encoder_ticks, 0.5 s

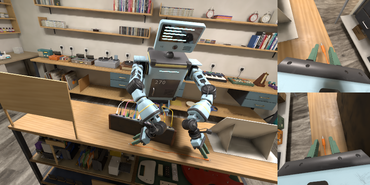R joints 104 12 -126 56 85 -96 -30, 554 -295 40, -17 -68 -72, -97 25 -1, 34. L joints 99 3 -116 55 53 -77 -65, 664 150 43, 49 51 -70, 73 -69 1, 34. Torso joints 476. Base. Camera 1142 -368 719, -88 11 -47, 8 99 8
3231,2189,610,2688,3019,960,1704,34,3179,2083,725,2675,2654,1172,1307,34,476,0,0,2048

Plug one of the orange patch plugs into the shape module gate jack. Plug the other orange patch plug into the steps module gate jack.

3222,2183,609,2672,3013,966,1695,18,3166,2076,726,2647,2655,1188,1287,27,476,0,0,2048
